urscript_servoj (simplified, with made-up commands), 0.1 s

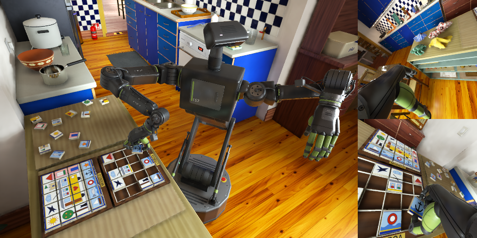R joints 103 37 -111 122 73 -106 148, 412 -207 63, -1 -1 -100, 41 -91 0, 27, tips 17 19 107, 17 76 108, 7 45 63, -10 42 56, -22 42 51. L joints 51 109 -14 115 107 -82 19, 326 431 310, 0 0 -100, -100 0 0, 96, tips 15 12 123, 21 -106 124, 4 -106 125, -13 -107 122, -28 -104 102. Torso joints 330. Base. Camera 985 218 813, -73 -29 -62, -40 92 4
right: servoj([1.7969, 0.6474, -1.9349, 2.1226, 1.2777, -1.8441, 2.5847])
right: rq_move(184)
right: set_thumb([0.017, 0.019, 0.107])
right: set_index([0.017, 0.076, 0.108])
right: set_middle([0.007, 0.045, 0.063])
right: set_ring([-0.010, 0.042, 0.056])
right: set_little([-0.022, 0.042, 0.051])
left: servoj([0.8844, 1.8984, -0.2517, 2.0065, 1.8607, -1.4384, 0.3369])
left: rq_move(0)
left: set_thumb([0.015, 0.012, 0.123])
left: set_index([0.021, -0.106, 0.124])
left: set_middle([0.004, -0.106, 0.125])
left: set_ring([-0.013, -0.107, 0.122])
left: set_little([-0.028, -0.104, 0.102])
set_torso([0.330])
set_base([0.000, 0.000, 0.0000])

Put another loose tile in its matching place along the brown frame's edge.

right: servoj([1.7966, 0.6459, -1.9344, 2.1209, 1.2780, -1.8443, 2.5842])
right: rq_move(225)
right: set_thumb([0.017, 0.031, 0.103])
right: set_index([0.018, 0.064, 0.104])
right: set_ring([-0.011, 0.042, 0.057])
right: set_little([-0.021, 0.041, 0.052])
left: servoj([0.8827, 1.8974, -0.2514, 2.0050, 1.8592, -1.4381, 0.3360])
set_base([-0.025, -0.046, 0.1202])
